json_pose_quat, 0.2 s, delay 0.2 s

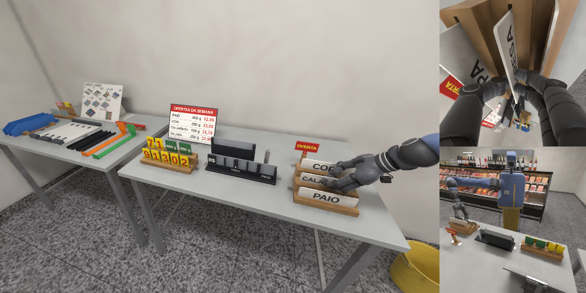R 656 -417 950, 46 39 -80, -85 44 -28, 0, tips 0 -11 176, 15 11 177, -15 12 178. Base. Head 2 32. Camera 143 -5 1414, 85 3 -53, 4 -100 -1
{"arm": {"position": [0.656, -0.417, 0.950], "rotation": [0.317, -0.528, 0.787, 0.032], "gripper": 0.000, "thumb": [0.000, -0.011, 0.176], "index": [0.015, 0.011, 0.177], "middle": [-0.015, 0.012, 0.178]}, "base": [0.000, 0.000, 0.000], "head": [0.036, 0.555]}

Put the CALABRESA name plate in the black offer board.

{"arm": {"position": [0.650, -0.415, 1.002], "rotation": [0.313, -0.531, 0.787, 0.036], "thumb": [0.000, 0.004, 0.168], "index": [0.015, -0.001, 0.172], "middle": [-0.015, -0.002, 0.172]}}
